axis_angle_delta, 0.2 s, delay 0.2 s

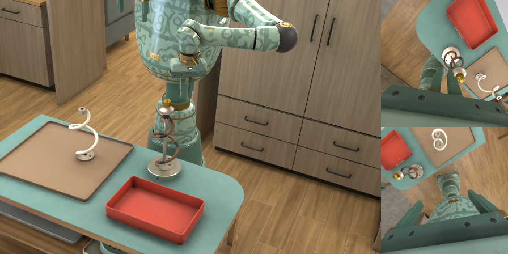R 285 23 518, 0 0 -100, 0 -100 0, 110. L 334 331 339, 1 0 -100, 80 -60 1, 14. Base. Camera 1405 1222 1108, -66 -53 -54, -66 75 6

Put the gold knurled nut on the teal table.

right position: -0.1 0.1 0.0; rotation: -0.62 -0.77 0.11 0.1
left position: 0.3 -0.8 -0.1; rotation: -0.02 0.00 -1.00 2.0; gripper: 2.9
